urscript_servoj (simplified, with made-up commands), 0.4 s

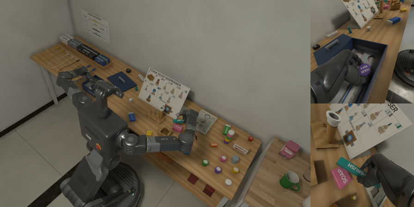R joints 93 46 -102 74 108 -43 -24, 604 -235 88, 0 0 -100, 71 71 0, 11, tips 15 29 124, 15 64 125, 7 45 63, -10 43 56, -22 41 51. L joints 83 85 -109 62 149 -70 -73, 346 553 34, -22 -31 -93, -81 59 0, 26, tips 15 -18 124, 15 -72 125, 6 -45 63, -10 -43 56, -22 -42 51. Torso joints 273. Base. Camera -477 -755 1482, 55 42 -72, 67 -74 8
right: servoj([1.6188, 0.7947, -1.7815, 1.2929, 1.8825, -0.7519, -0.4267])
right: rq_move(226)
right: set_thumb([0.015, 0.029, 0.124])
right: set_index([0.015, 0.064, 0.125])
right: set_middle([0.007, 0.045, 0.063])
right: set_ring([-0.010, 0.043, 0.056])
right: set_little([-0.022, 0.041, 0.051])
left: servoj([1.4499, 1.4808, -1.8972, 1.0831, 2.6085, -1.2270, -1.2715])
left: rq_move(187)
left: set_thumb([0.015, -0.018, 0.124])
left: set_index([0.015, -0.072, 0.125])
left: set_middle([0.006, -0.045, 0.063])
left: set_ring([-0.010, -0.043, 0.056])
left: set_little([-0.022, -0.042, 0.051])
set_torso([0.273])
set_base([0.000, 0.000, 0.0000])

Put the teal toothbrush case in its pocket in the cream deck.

right: rq_move(255)
right: set_thumb([0.016, 0.045, 0.119])
right: set_index([0.018, 0.048, 0.120])
right: set_ring([-0.010, 0.042, 0.056])
right: set_little([-0.021, 0.041, 0.051])
left: servoj([1.4558, 1.4853, -1.8908, 1.0881, 2.5983, -1.2307, -1.2625])
left: rq_move(165)
left: set_thumb([0.015, -0.012, 0.124])
left: set_index([0.015, -0.080, 0.125])
left: set_middle([0.006, -0.045, 0.065])
left: set_ring([-0.010, -0.042, 0.058])
left: set_little([-0.022, -0.041, 0.052])
set_base([0.000, 0.000, -0.0001])
